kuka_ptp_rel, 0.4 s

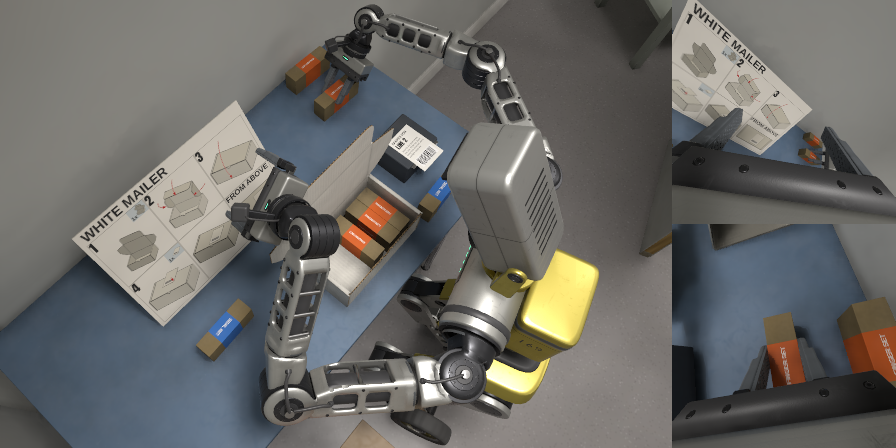R joints 94 53 -96 55 -53 78 -75, 568 -339 54, 16 55 -82, 96 -29 0, 38. L joints 97 35 -44 104 -114 93 72, 509 119 371, 79 -34 -51, -5 -87 49, 110. Torso joints 328. Base. Camera 198 462 1217, 16 -38 -91, -89 -45 3

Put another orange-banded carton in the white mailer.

R: PTP_REL {A1 8.79, A2 7.95, A3 -3.37, A4 19.04, A5 -10.01, A6 -7.21, A7 25.48}
R: GRIP(0.0)
